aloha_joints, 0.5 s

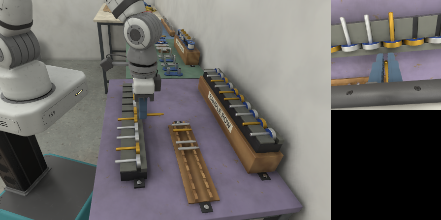R joints 6 20 120 0 41 -29, 497 -49 66, 0 0 -100, -39 92 0, 7. Torso joints 433. Camera 653 -493 404, -17 81 -57, 97 25 7
[0.112, 0.345, 2.091, 0.000, 0.707, -0.512, 0.06, 0.433]

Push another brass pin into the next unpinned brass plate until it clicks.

[0.100, 0.166, 2.381, 0.002, 0.604, -0.510, 0.00, 0.433]
